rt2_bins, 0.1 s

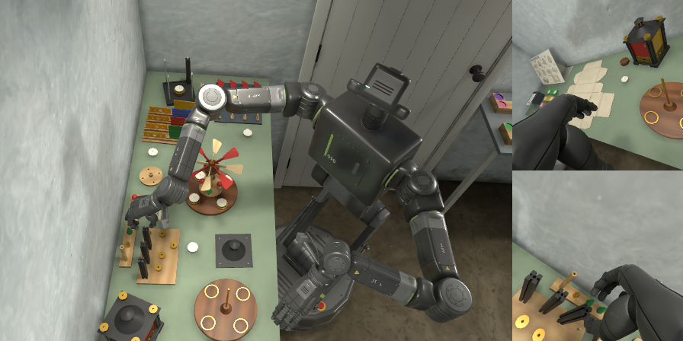R 631 -308 181, -1 0 -100, 75 -66 -1, 32, tips 15 23 124, 24 70 125, 6 71 126, -10 40 66, -22 39 59. L 485 204 286, 0 0 -100, -100 0 0, 96, tips 15 12 123, 21 -106 124, 4 -106 125, -13 -107 122, -28 -104 102. Base. Camera 933 369 1521, -45 -37 -81, -74 67 10

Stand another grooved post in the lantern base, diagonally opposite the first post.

0 128 128 124 128 128 128 171 128 128 128 128 128 128 128 128 128 128 128 128 128 128 128 128 128 128 128 128 128 0 128 128 128 128 128 128 128 128 128 128 128 128 128 128 128 128 128 128
